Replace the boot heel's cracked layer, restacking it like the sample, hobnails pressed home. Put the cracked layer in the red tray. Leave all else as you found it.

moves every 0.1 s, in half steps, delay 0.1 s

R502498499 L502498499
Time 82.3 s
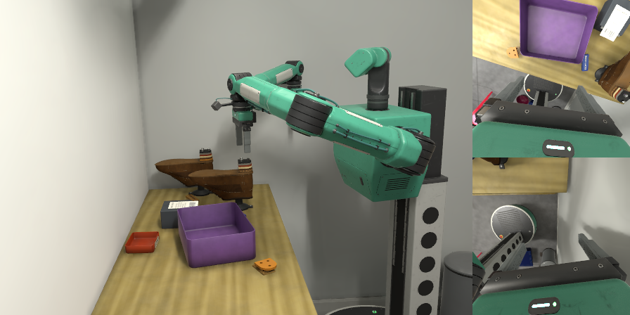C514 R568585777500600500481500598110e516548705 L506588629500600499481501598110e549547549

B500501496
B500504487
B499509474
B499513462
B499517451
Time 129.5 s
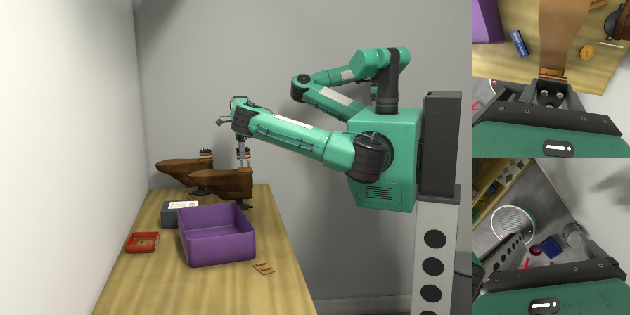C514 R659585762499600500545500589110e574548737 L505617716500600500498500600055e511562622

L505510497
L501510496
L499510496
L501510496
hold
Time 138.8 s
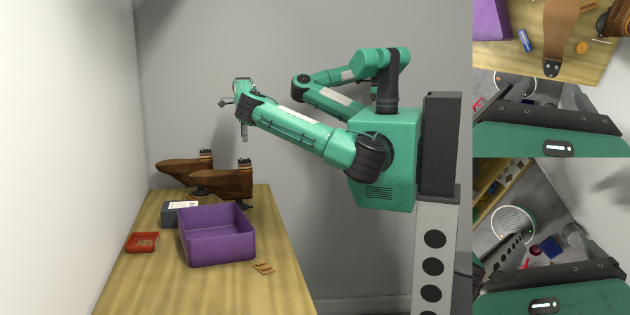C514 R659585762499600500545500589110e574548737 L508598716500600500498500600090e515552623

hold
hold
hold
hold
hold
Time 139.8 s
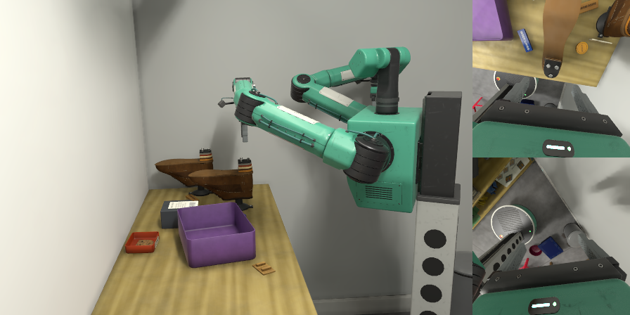C514 R659585762499600500545500589110e574548737 L508598716500600500498500600090e515552623

done
